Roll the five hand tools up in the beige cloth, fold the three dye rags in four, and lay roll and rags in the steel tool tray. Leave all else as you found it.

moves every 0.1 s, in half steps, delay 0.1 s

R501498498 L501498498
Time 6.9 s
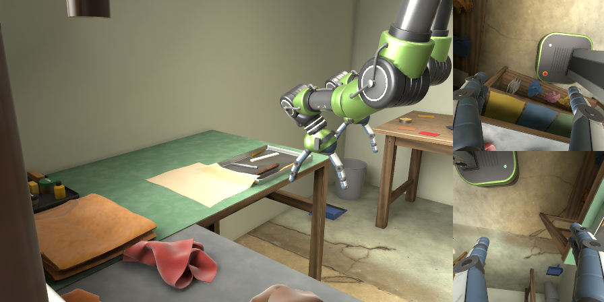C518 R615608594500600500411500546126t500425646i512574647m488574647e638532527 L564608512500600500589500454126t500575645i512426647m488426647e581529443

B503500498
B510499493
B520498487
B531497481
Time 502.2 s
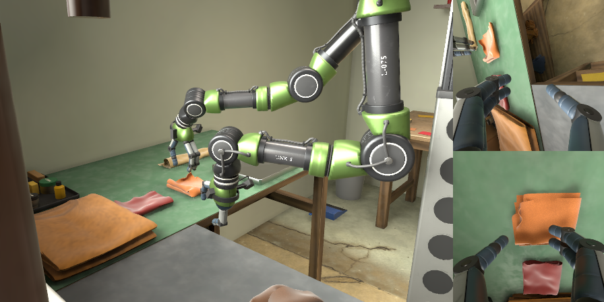C518 R461615571499600500575501434065t500458645i512541647m488541646e559545551 L488620492472571565529570435057t500538645i512464647m488463646e582566444

Re503538499 L502496501e498536499
Re503544499 Le497542501
Re502548501 Le494548501
Re500552500 Le494552501
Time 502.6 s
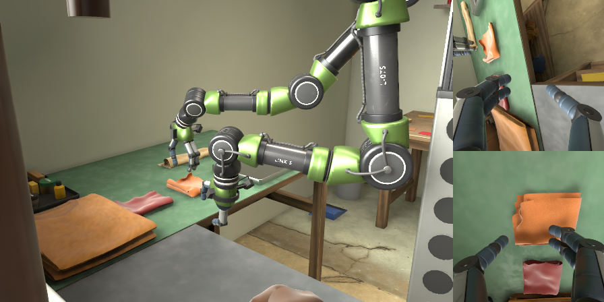C518 R461615571499600500575501434065t500458645i512541647m488541646e560551551 L488620492472571564529570435057t500538645i512464647m488463646e582571444

Re500552500 Le493554503
Re497552501 L503498499e493554503
Re497550501 Le491556503
Re494548501 Le489554502
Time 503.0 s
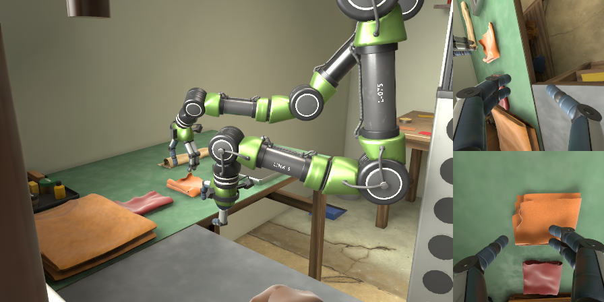C518 R461615571499600500575501434065t500458645i512541647m488541646e561560551 L488620492472571564529570435057t500538645i512464647m488463646e582580445

Re494544501 Le488552504
Re494538501 L502500501e488546504
R503500499e494532501 Le491538503
Re494524501 Le492530502
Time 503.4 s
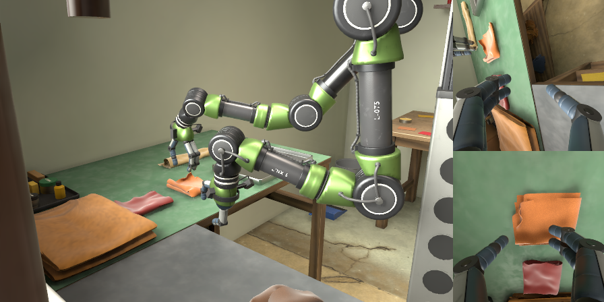C518 R461615571499600500575501434065t500458645i512541647m488541646e560568551 L488620492471571564529570435057t500538645i512464647m488463646e580588445

hold
hold
hold
hold
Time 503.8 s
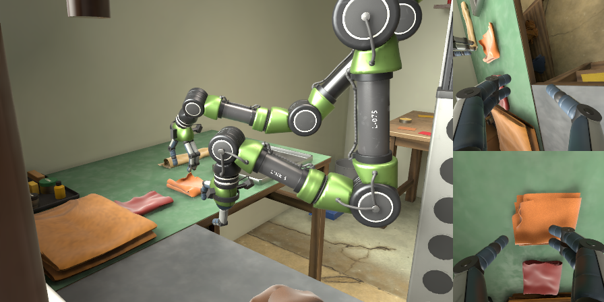C518 R461615571499600500575501434065t500458645i512541647m488541646e560571551 L488620492472571565529570435057t500538645i512464647m488463646e579592445

R503502502498504499500t500508500i500492500m500492500
R504504505498510499500t500512500i500488500m500488500
R506508512497520498500t500508500i500493500m500493500
R509510516495530497500t500504499i500496499m500496499
R509514518493538495500t500503500i500497500m500497500
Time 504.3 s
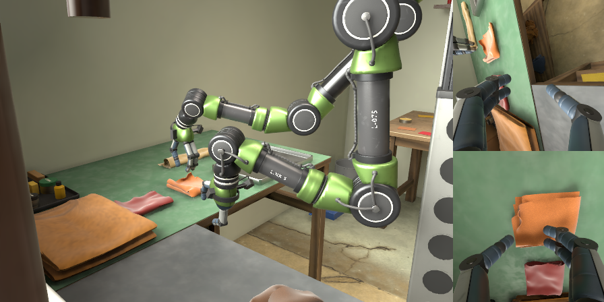C518 R461617572501600499570499429047t500468645i512532647m488532647e559570551 L488620492472571565529570435057t500538645i512464647m488463646e579592445

R509514518493542495500t500504500i500497500m500497500
R511516520493544495500t500509498i500493499m500493499
R512516521493544495500t500501500i500499500m500499500
R511518520493544495500t500506499i500495499m500495499
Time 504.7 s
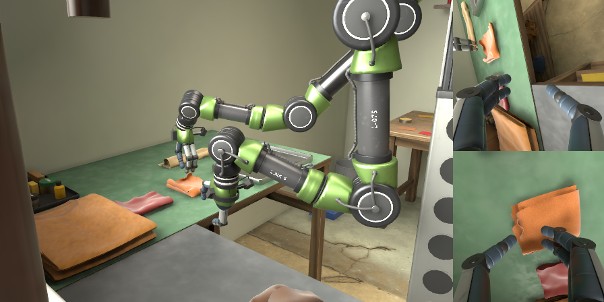C518 R463619575502600494551494414036t500474644i512527646m488527646e557568553 L488620492472571565529570435057t500538645i512464647m488463646e579592445

R510518517493542495500t500497501i500501501m500501501
R510522510495530497500
R509524501
R509528494498506499500
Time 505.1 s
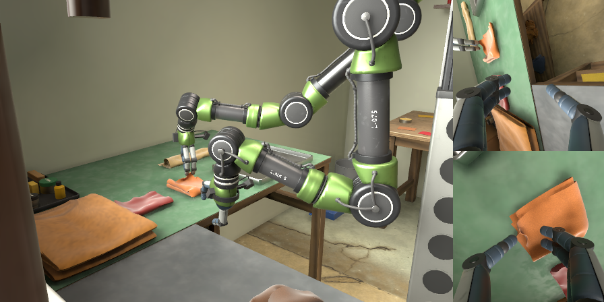C518 R464623577503599490532490406038t500472645i512527647m488527647e554565554 L488620492472571564529570435057t500538645i512464647m488463646e579592445

R510528490
R512522486
R514516483
R514510483
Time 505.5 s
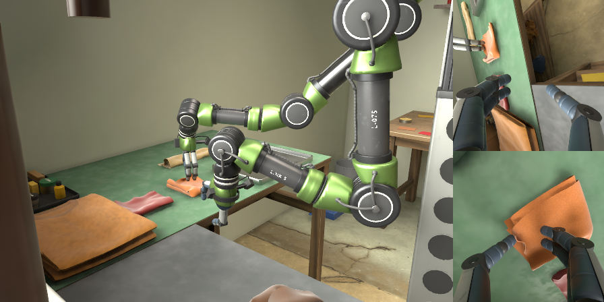C518 R465627575503599490530489405039t500471645i512527647m488527647e554566554 L488620492472571565529570435057t500538645i512464647m488463646e579592445

R511504488
R507502493
hold
hold
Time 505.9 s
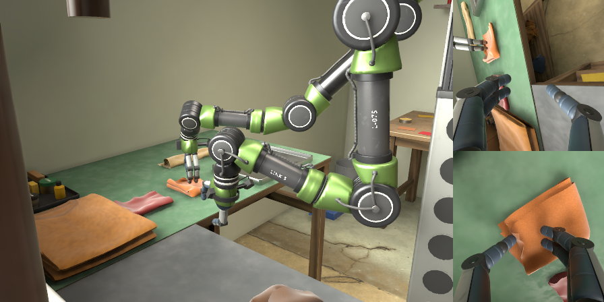C518 R467628573503599490530489405039t500471645i512527647m488527647e556568553 L488620492472571565529570435057t500538645i512464647m488463646e579592445

hold
R504498498
R505498496
R506498495
R508498491
R508500491
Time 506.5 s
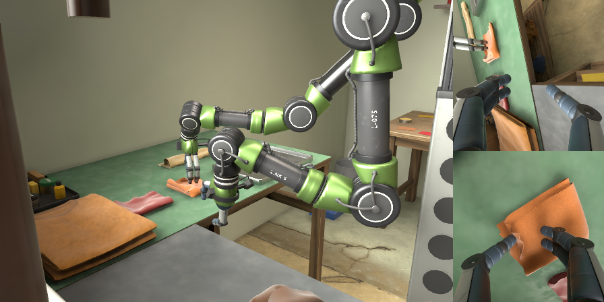C518 R467628573503599490530489405039t500471645i512527647m488527647e557568552 L488620492472571565529570435057t500538645i512464647m488463646e579592445

R508500491
R507502493
R506502495
R504502498
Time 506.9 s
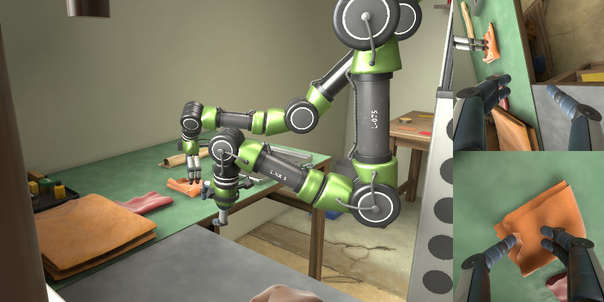C518 R468628572503599490530489405039t500471645i512527647m488527647e558569552 L488620492472571565529570435057t500538645i512464647m488463646e579592445

hold
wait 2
R502498501
R499498504
R498498511
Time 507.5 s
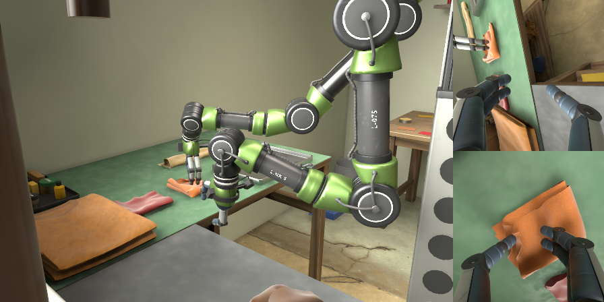C518 R468629571503599490530489405039t500471645i512527647m488527647e558569552 L488620492472571565529570435057t500538645i512464647m488463646e579592445

R497498515
R496500519
R497500522
R496498524502500501500
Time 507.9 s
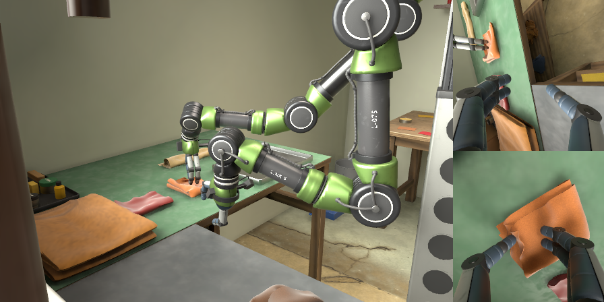C518 R467629573503599490530489405039t500471645i512527647m488527647e557568552 L488620492472571565529570435057t500538645i512464647m488463646e579592445

R495498525
R495498525
R494500523
R495500521
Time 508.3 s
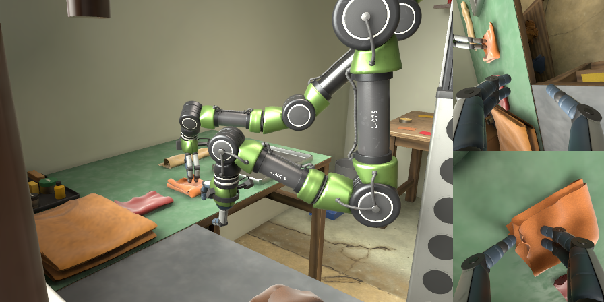C518 R466629577503599490530490405039t500471645i512527647m488527647e556567554 L488620492472571565529570435057t500538645i512464647m488463646e579592445

R496500519
R498498518
R498498513
hold
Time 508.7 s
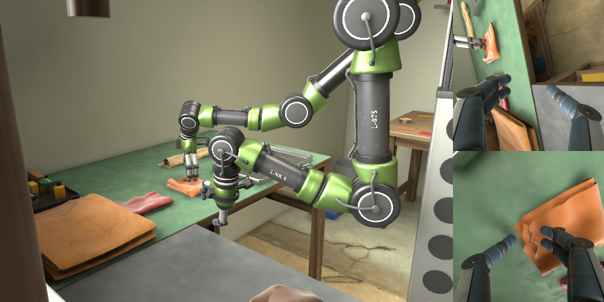C518 R465629581503599490530490405039t500471645i512527647m488527647e554565556 L488620492472571565529570435057t500538645i512464647m488463646e579592445

hold
hold
R503496499
R504494498
R505488496
